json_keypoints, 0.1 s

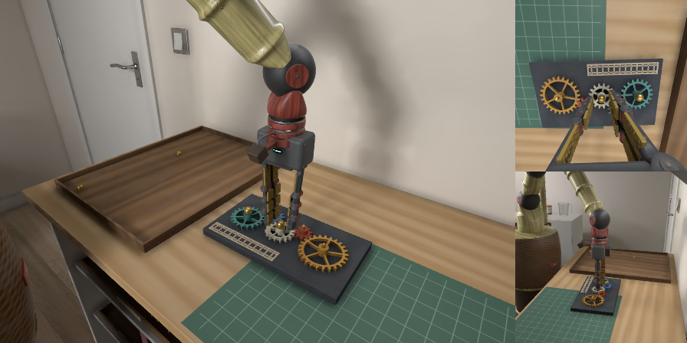R 649 -250 901, 0 0 -100, -33 94 0, 32. Camera 316 -639 1277, 51 72 -48, 82 -57 0
{"arm": {"points": [649.6, -249.9, 1021.0, 657.9, -274.5, 901.0, 640.6, -225.3, 901.0]}}

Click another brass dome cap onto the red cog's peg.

{"arm": {"points": [648.4, -243.0, 1037.8, 656.8, -267.7, 917.8, 639.4, -218.4, 917.8]}}
